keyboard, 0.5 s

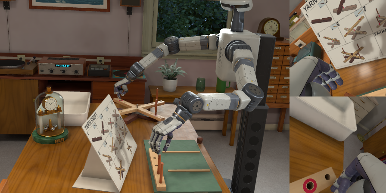R -129 686 2105, 0 100 0, -98 0 20, 0, tips 21 44 81, 17 47 124, 7 44 75, -10 40 66, -23 38 60. L 90 607 1236, -5 100 -5, 95 6 31, 25, tips 15 -27 124, 21 -67 125, 4 -67 126, -12 -67 122, -28 -70 109. Base. Camera 747, 1 30 95, 100 -5 0

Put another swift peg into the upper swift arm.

L> a1 f43 x8 thumb 0 -3 0 index 0 3 0 middle 0 4 0 ring 0 2 0 little 0 2 0
